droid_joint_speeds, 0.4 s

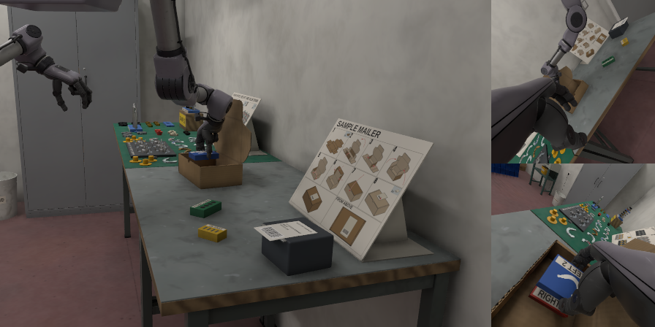R joints 18 -1 68 24 -58 -45, 555 -199 90, 0 0 -100, 80 60 0, 62, tips 15 10 124, 24 87 126, 5 87 125, -12 43 56, -28 39 52. L joints -18 17 138 56 -87 -60, 316 173 270, 20 -14 -97, -16 97 -18, 52, tips 15 -13 124, 24 -80 126, 5 -81 125, -11 -40 67, -27 -37 59. Torso joints 678. Base. Camera -971 -627 420, 96 17 -23, 18 -98 3

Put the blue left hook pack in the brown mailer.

[0.12, 0.01, -0.47, 0.13, 0.32, -0.20, 0.51, 0.000, 0.000, 0.000, 0.000, 0.000, 0.000, 0.000, 0.000, 0.000, 0.000, 0.000, 0.000, 0.000, 0.000, 0.000, 0.00, 0.00, 0.00, 0.00, 0.00, 0.00, 0.46, 0.000, 0.000, 0.000, 0.000, 0.000, 0.000, 0.000, 0.000, 0.000, 0.000, 0.000, 0.000, 0.000, 0.000, 0.000, 0.000, 0.000, 0.000, 0.000]
